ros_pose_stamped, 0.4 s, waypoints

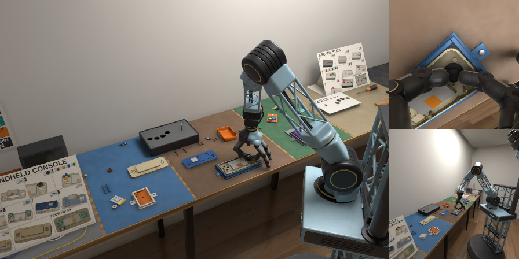R 437 -294 28, 0 -2 -100, -100 0 0, 12, tips 0 -19 158, 30 100 173, 0 16 160, -30 100 173. Base. Camera 273 1112 1115, 26 -80 -55, -96 -29 -3
pose: {position: {x: 0.4368, y: -0.2943, z: 0.0276}, orientation: {x: 0.707, y: -0.707, z: 0.005, w: 0.007}}
gripper: {position: 0.0119}
thumb: {thumb_x: 0.0000, thumb_y: -0.0191, thumb_z: 0.1577}
index: {index_x: 0.0303, index_y: 0.0997, index_z: 0.1734}
middle: {middle_x: 0.0000, middle_y: 0.0161, middle_z: 0.1598}
ring: {ring_x: -0.0303, ring_y: 0.0997, ring_z: 0.1734}
base: {forward: 0.0000, left: 0.0000, turn_left: 0.000}

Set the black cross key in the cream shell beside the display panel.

gripper: {position: 0.0142}
thumb: {thumb_x: 0.0000, thumb_y: -0.0201, thumb_z: 0.1577}
middle: {middle_x: 0.0000, middle_y: 0.0171, middle_z: 0.1598}
